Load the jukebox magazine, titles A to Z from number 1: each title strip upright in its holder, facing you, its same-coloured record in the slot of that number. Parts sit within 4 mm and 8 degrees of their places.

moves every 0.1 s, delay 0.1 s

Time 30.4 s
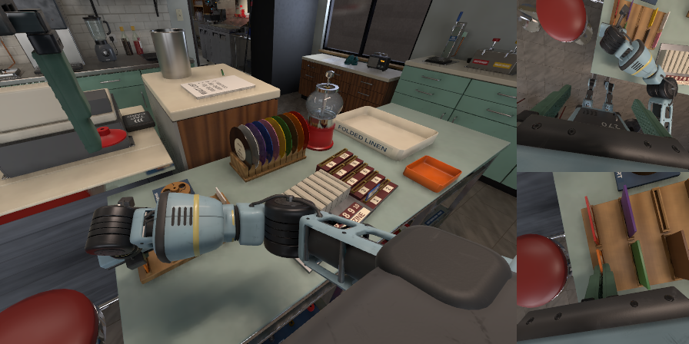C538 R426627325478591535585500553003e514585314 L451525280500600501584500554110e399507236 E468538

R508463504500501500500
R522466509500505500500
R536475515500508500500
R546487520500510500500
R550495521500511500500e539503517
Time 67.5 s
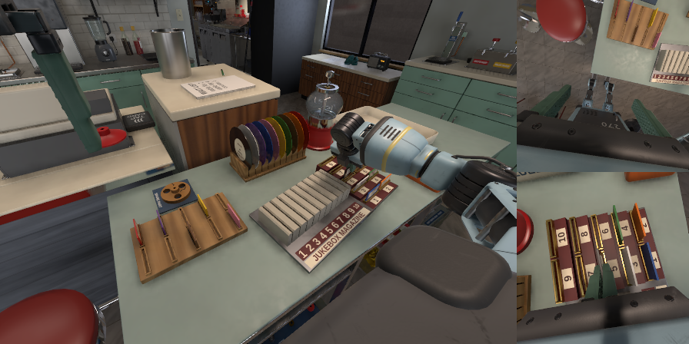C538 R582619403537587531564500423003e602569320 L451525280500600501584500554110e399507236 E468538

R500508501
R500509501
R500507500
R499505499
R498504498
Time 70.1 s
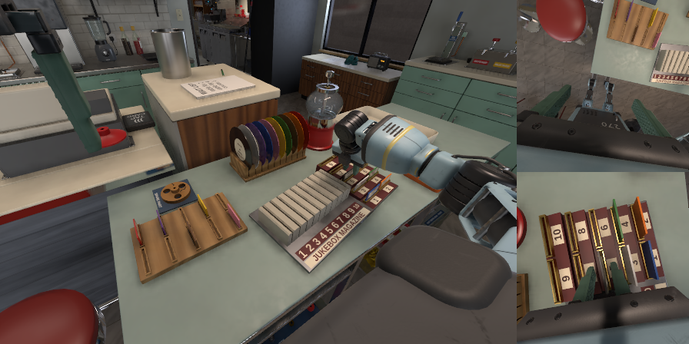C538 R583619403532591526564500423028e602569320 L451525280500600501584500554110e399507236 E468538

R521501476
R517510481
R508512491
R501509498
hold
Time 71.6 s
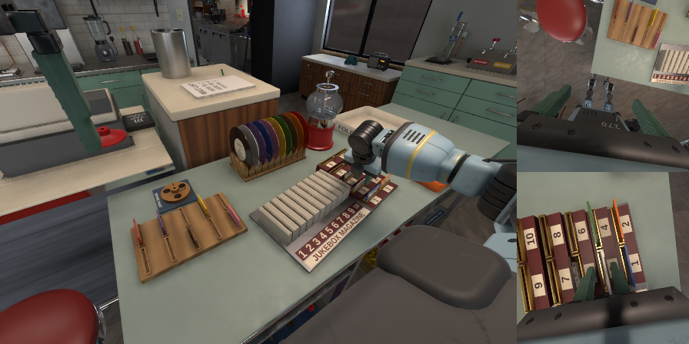C538 R590624394532591526564500423028e612566314 L451525280500600501584500554110e399507236 E468538

R500506500
hold
hold
R500500500500500500472
hold
hold
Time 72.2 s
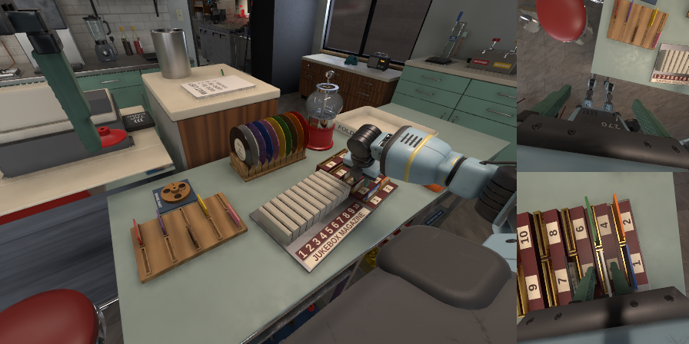C538 R590626394532591526564500423028e611567314 L451525280500600501584500554110e399507236 E468538

hold
hold
hold
R500500500500500500519
hold
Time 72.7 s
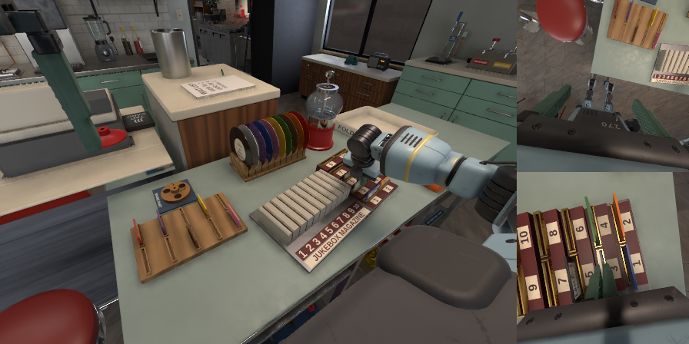C538 R590626394532591526564500423003e611567314 L451525280500600501584500554110e399507236 E468538

hold
hold
hold
hold
hold
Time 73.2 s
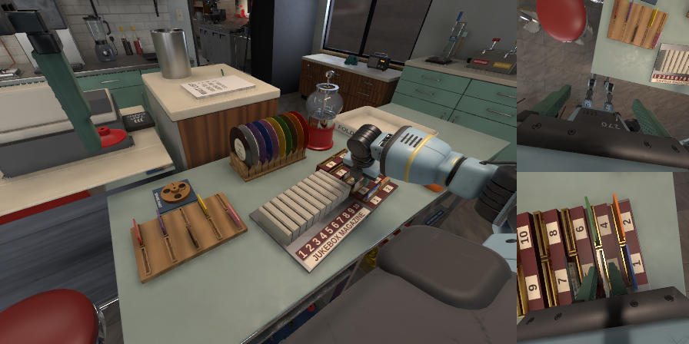C538 R590627394532591526564500423022e611567314 L451525280500600501584500554110e399507236 E468538

hold
hold
hold
hold
R500493500
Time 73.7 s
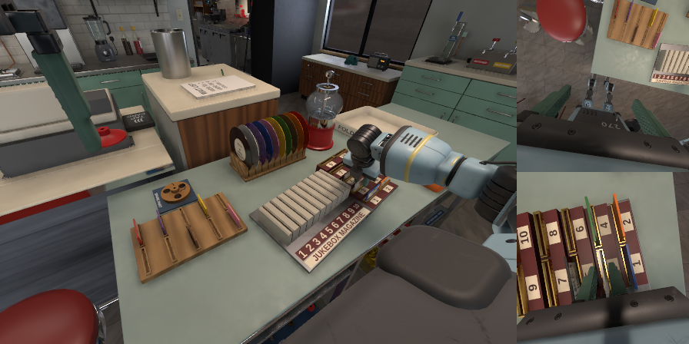C538 R590626394532591526564500423022e611567314 L451525280500600501584500554110e399507236 E468538

R500483500
R497470499500499501500
R491463497500498500500
R477468494500495500500e499491503
R461479490500491500500
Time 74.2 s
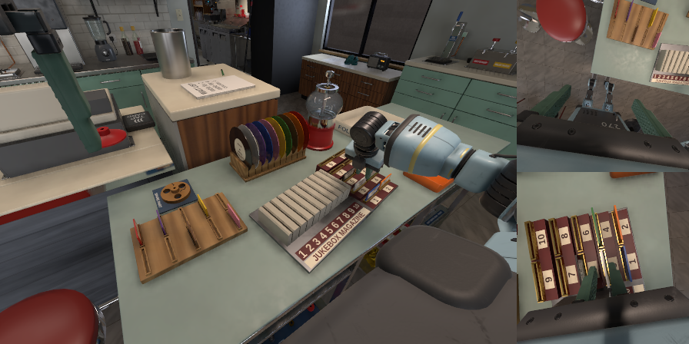C538 R589617394531591527565501424022e613564313 L451525280500600501584500554110e399507236 E468538

R451491487500489500500
R447499486499488500500
R446502486499487500500
R446502486500487500500
R446502485500487500500
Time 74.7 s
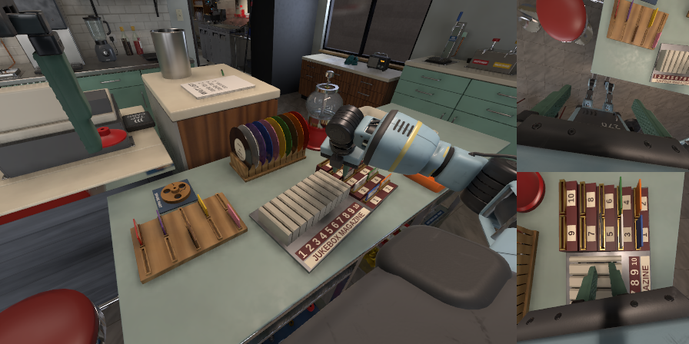C538 R563610387525591532579500439022e607567318 L451525280500600501584500554110e399507236 E468538

R446502485500488500500e476511512
R446503485500488500500e473510513
R446502486500487500500
R446502485500487500500
R446502485500487501500
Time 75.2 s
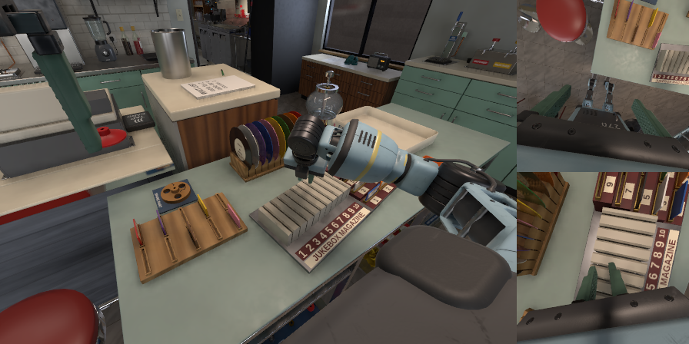C538 R534611379517591538591500459022e593573324 L451525280500600501584500554110e399507236 E468538

R446502485500488501500
R446502485500488500500
R446502485500487500500e462505508
R446502485500487500500e462502506
R446502485500488500500
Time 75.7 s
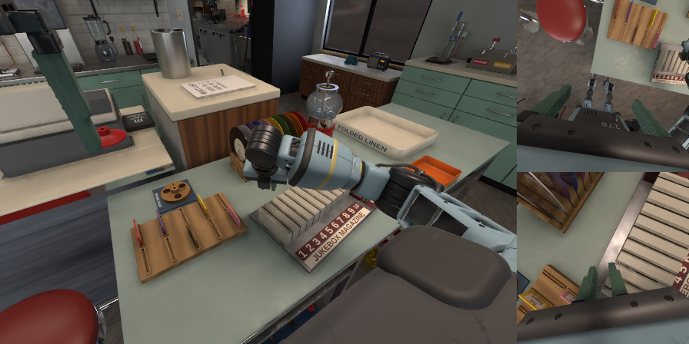C538 R504612371507591541598500482022e573579329 L451525280500600501584500554110e399507236 E468538

R446502485500488500500
R446503485499487500500
R446502485500487501500
R446501485500487501500e460497498
R446501484500487500500e459495496
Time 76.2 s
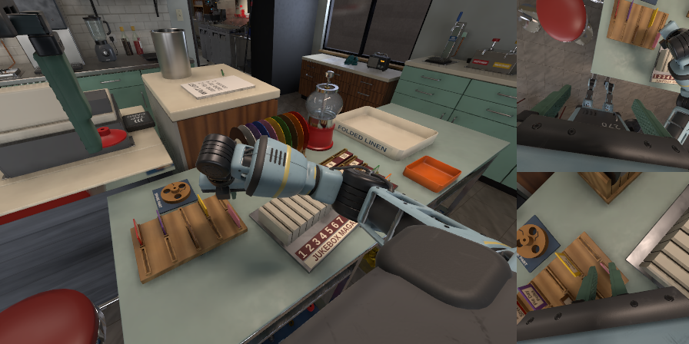C538 R475613363498591541600500506022e550581329 L451526280500600501584500554110e399507236 E468538

R446501484500488500500e458495493
R446502484500488501500e458495490
R446502484500487501500
R446502484500487500500
R446502484500487500500
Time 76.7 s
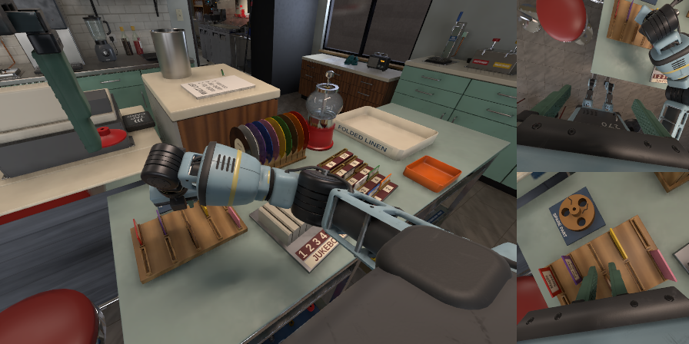C538 R445614354488591539596500529022e527578325 L451525280500600501584500554110e399507236 E468538

R446502484500487501500
R450505486500488501500
R457509487500490501500
R472512492500494501500
R486513496500497500500
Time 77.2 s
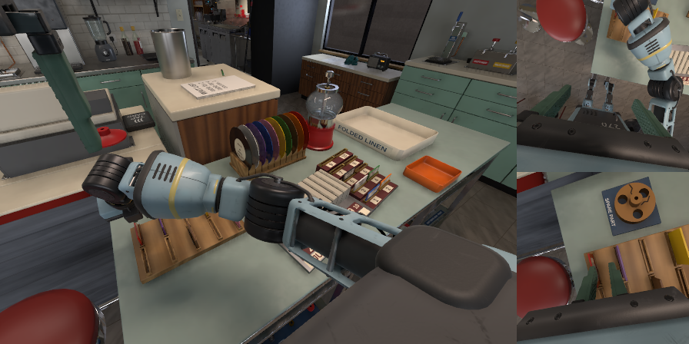C538 R418617346480591535587500550022e505573312 L451525280500600501584500554110e399507236 E468538

R496509499
R499503500
hold
hold
hold
R500504500
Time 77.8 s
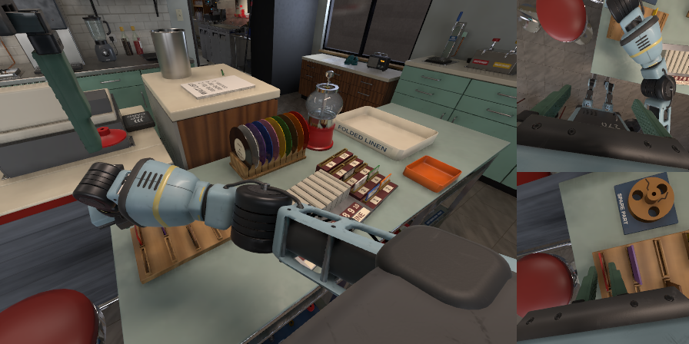C538 R414620345479591535585500552022e501573309 L451525280500600501584500554110e399507236 E468538

R500509499
R500515498
R500517499
R501516500
R501511500
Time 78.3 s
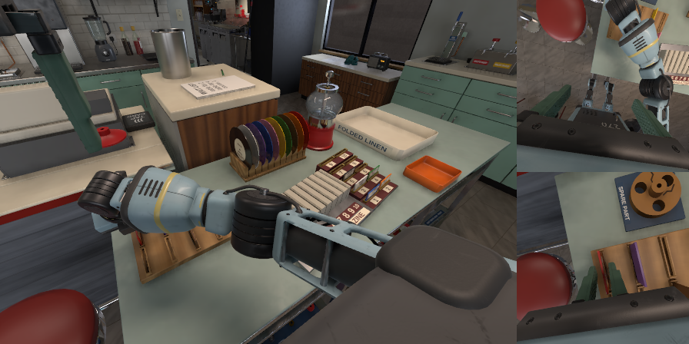C538 R414626345479591535585500552022e501575308 L451525280500600501584500554110e399507236 E468538

R500506500
hold
hold
R500499500500500500478
hold
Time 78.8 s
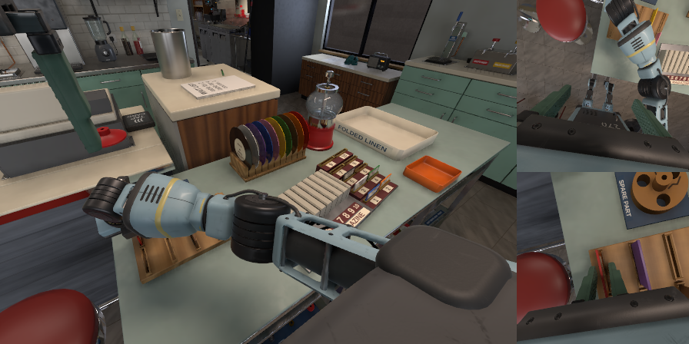C538 R414629345479591535585500552022e500576307 L451525280500600501584500554110e399507236 E468538

R500500500
hold
hold
hold
R500493500e502494504
R501484500
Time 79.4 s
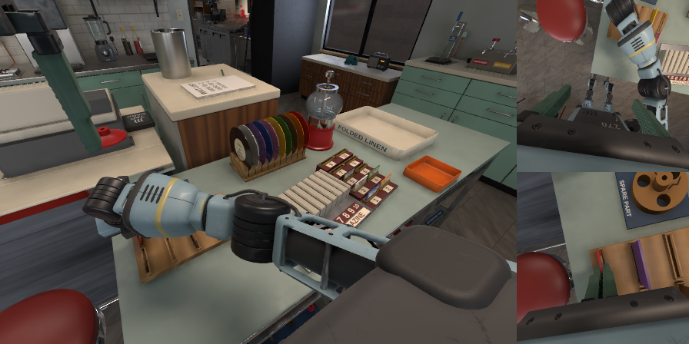C538 R414629345479591535585500552003e500576307 L451525280500600501584500554110e399507236 E468538

R503471502
R507464503500501500500
R520465509501504500500
R535474514501508500500
R545485519500510500500
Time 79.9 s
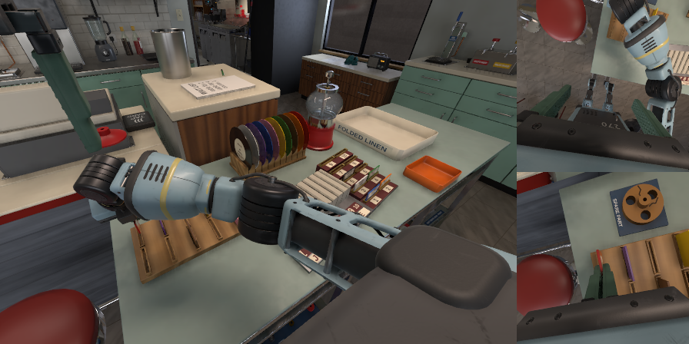C538 R418614346480591536587499550003e505571314 L451525280500600501584500554110e399507236 E468538

R550493521500511500500e541506524
R552497521500512500500e543506522
R552497521500512500500e542506518
R551498521500511500500e540506514
R551497521501511500500e540504512
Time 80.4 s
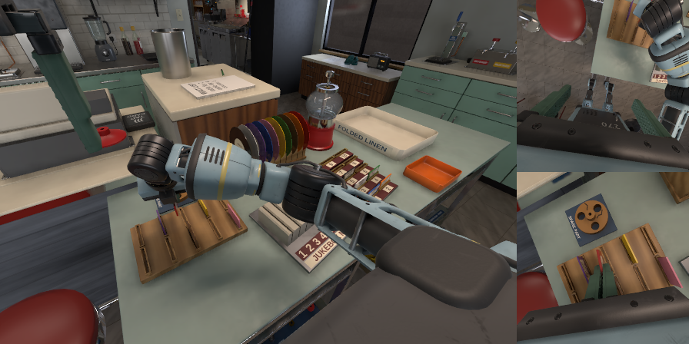C538 R442609356486591540594500533003e527575326 L451525280500600501584500554110e399507236 E468538

R551497520501512500500e539503510
R551497521501512500500e538502508
R551497521500511499500e538500506
R551497521500511499500e538499504
R551497520501512500500e538498502
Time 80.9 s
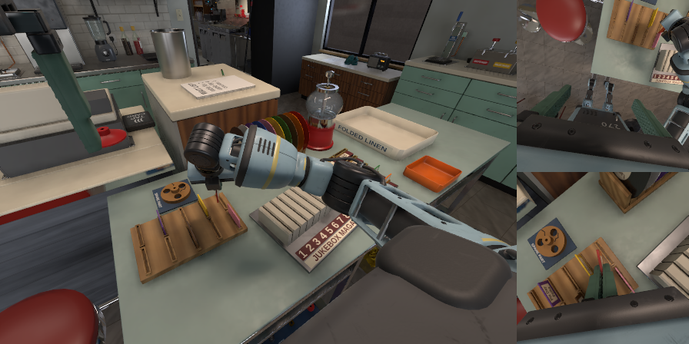C538 R470607367494590543599500512003e549576331 L451525280500600501584500554110e399507236 E468538

R551497520501512500500
R552496521501511500500
R551497520500511499500
R551496520500512499500
R551496520501512500500
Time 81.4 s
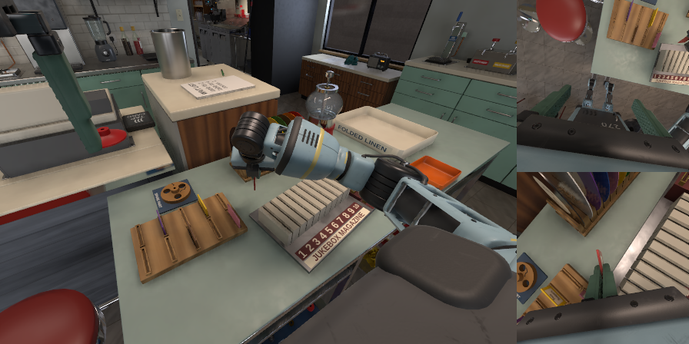C538 R500606379505590544599500489003e569575331 L451525280500600501584500554110e399507236 E468538

R551497520501511500500e533491495
R551497520501511499500
R551496520501511499500
R551496520501511500500
R551496520501512500500
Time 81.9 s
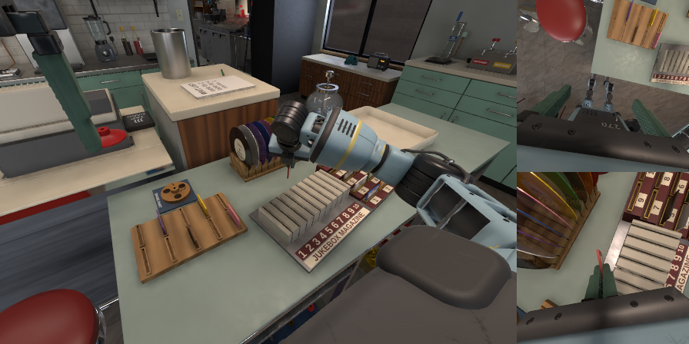C538 R528604390515589543595500468003e585571328 L451525280500600501584500554110e399507236 E468538

R551497520501512499500
R551497520501511499500
R551496520501511500500e517489494
R551496520500511500500
R551496519500511499500
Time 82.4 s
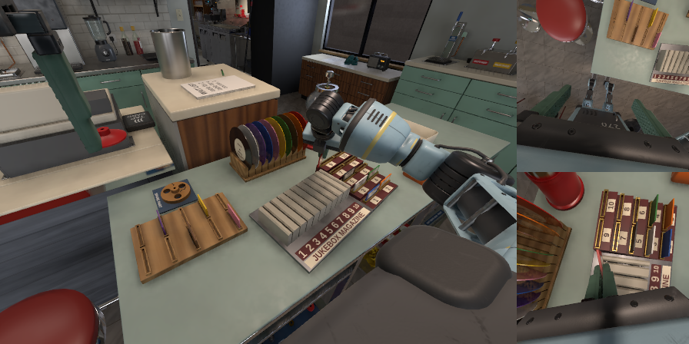C538 R556602401524588540586500448003e596567324 L451525280500600501584500554110e399507236 E468538

R551496519501511499500
R551496520502512499500
R551497520501511499500
R549501519501511499500
R542512516501510499500
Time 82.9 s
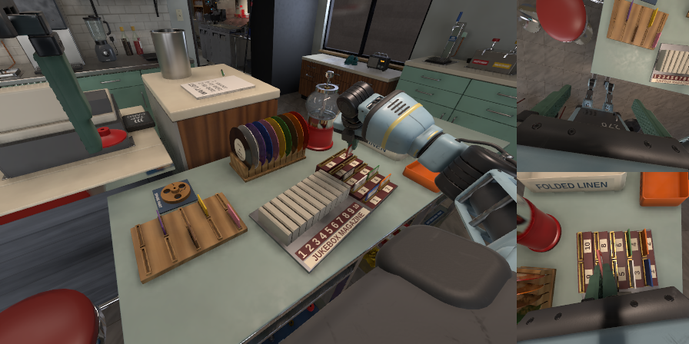C538 R584600412533588535573500431003e599564324 L451526280500600501584500554110e399507236 E468538

R534524513501508499500
R521533509
R509537504500501500500
R502531501e497508500
R500521500
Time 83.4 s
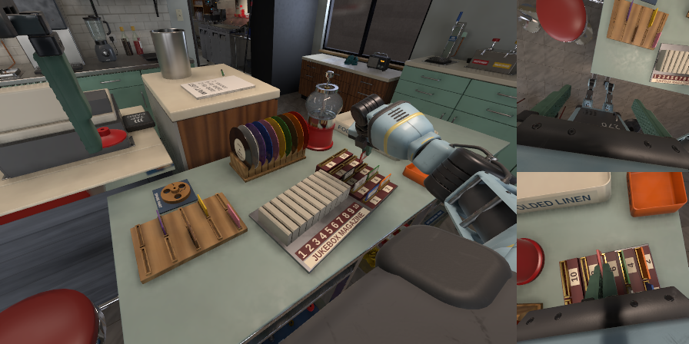C538 R600613418537587531564500423003e595567325 L451526280500600501584500554110e399507236 E468538

R499510500
hold
hold
hold
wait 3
R500504500
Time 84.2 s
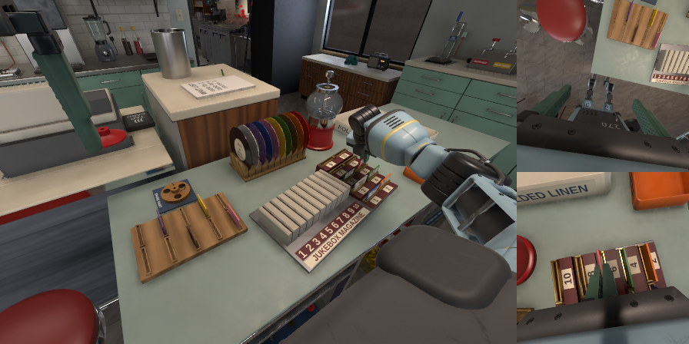C538 R600618418537587531564500423003e595568325 L451525280500600501584500554110e399507236 E468538

R500508501
R500510501
R500508500
R499504499
R498502498
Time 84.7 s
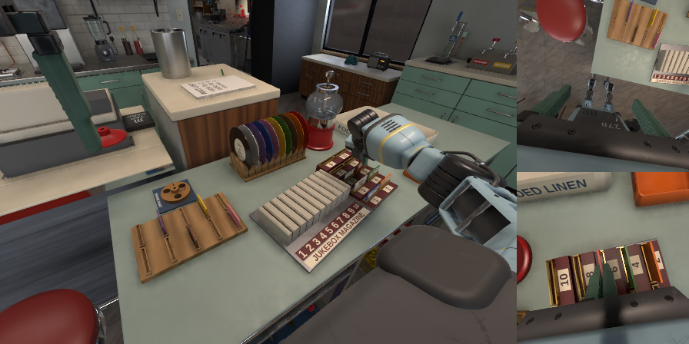C538 R600622418537587531564500423003e594570325 L451525280500600501584500554110e399507236 E468538

R499503499498501503500
R500504500496501505500
R501504500496500505500
R501504500497500503500
hold
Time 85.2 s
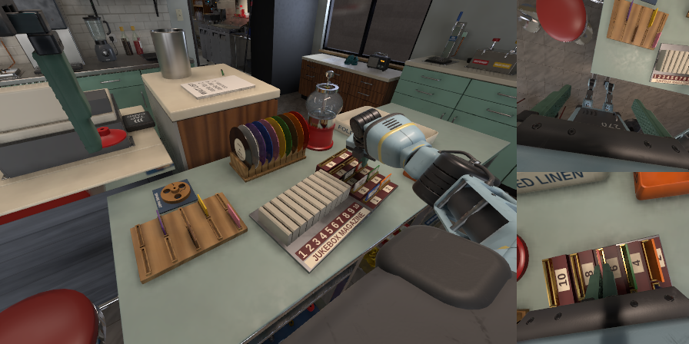C538 R600624418532590528564501423003e591570326 L451525280500600501584500554110e399507236 E468538

hold
hold
R500500500500500500519
hold
hold
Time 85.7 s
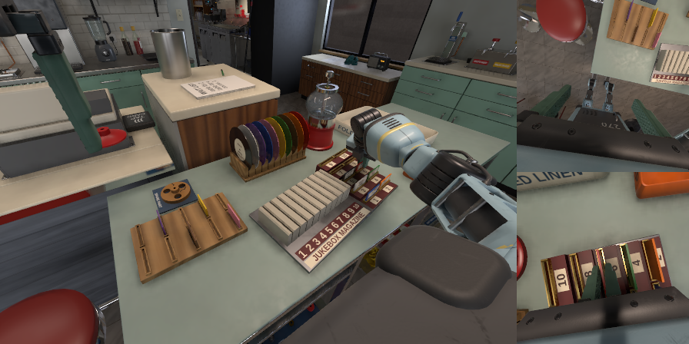C538 R600624418531591526564500423017e590569326 L451525280500600501584500554110e399507236 E468538

hold
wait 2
R500493500
R499485500
R494475497500498500500
R485471493500495500500
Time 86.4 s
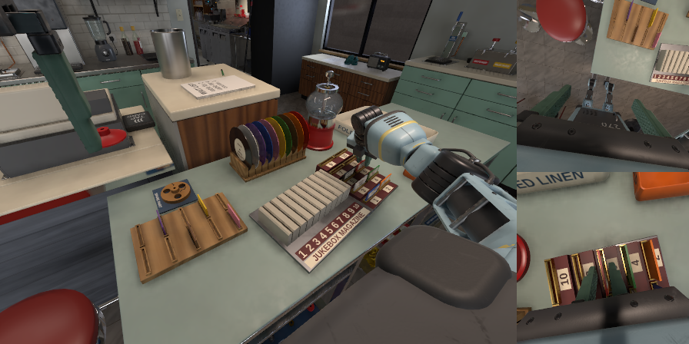C538 R599621418531591527564500423022e591568326 L451525280500600501584500554110e399507236 E468538

R472481486500490500500
R458494480499485500500
R452501477499483500500e517500490
R451502476499483500500
R451502475499483500500
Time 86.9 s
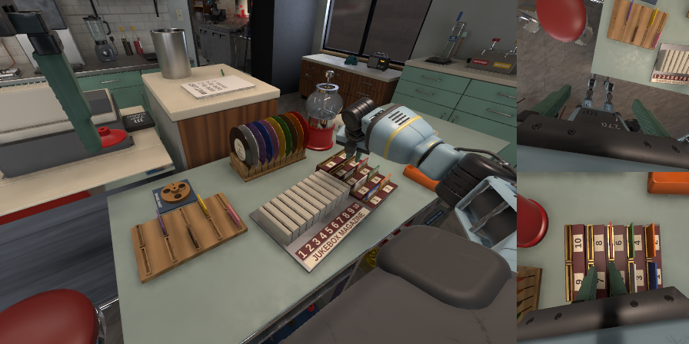C538 R582613410526591533578500438022e600567322 L451525280500600501584500554110e399507236 E468538

R451501476500483501500
R451501477500483501500
R451502477499483500500
R450502476499484500500
R451501476499484501500e491504504
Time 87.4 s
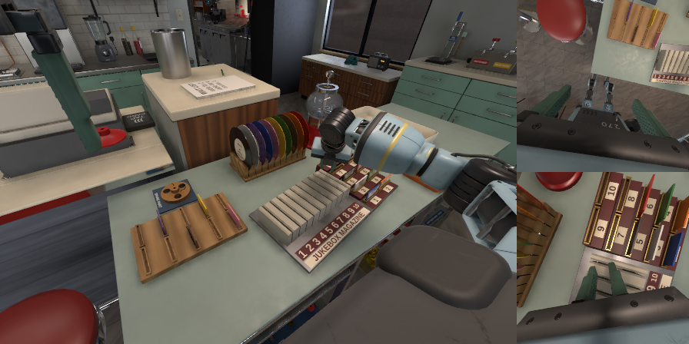C538 R559613398516591539593500463022e602569320 L451525280500600501584500554110e399507236 E468538

R451501476500483501500e490504505
R451501476500483500500e486506506
R451502475499483500500
R451499477500483501500
R451501476500483500500
